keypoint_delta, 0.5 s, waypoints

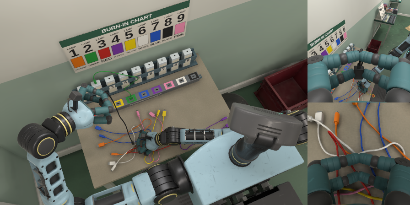R -90 1313 373, -73 68 5, 6 0 100, 0, tips 19 -4 107, 19 5 108, -19 4 108, -19 -5 107. L -140 702 339, 61 37 70, 75 0 -66, 0, tips 19 5 106, 19 -4 107, -19 -13 108, -19 13 108. Base. Camera 2125, -1 91 41, 100 1 0

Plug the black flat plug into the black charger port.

R501503501501501500501500500t500513487i500480479m500481478r500520478 L500500500t500487489i500518481m500520480r500480480
